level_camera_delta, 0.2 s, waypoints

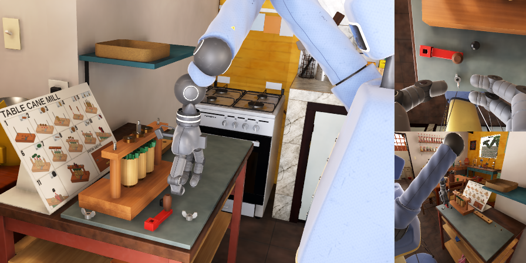R -2 476 953, 0 100 1, 33 -1 94, 36, tips 0 -33 159, 15 26 160, -15 26 160. Base. Camera 573, 2 32 95, 100 -6 0

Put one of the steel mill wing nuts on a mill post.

R512529488500482500495t500505500i500500500m500500500 B500500500
